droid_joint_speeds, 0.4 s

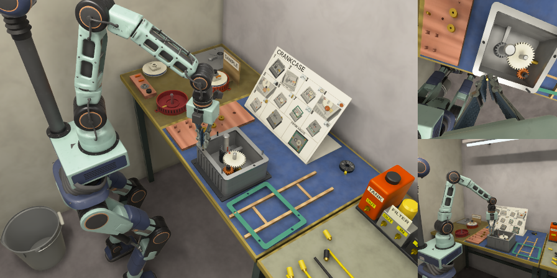R joints 16 10 -23 119 6 52 -75, 344 -233 140, 1 0 -100, 55 -84 0, 6. Torso joints 333. Base. Camera -132 -1036 1061, 38 61 -70, 85 -53 0

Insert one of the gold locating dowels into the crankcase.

[-0.01, 0.03, 0.00, 0.04, -0.01, -0.08, 0.04, 1.00, 0.000, 0.000, 0.000, 0.000]
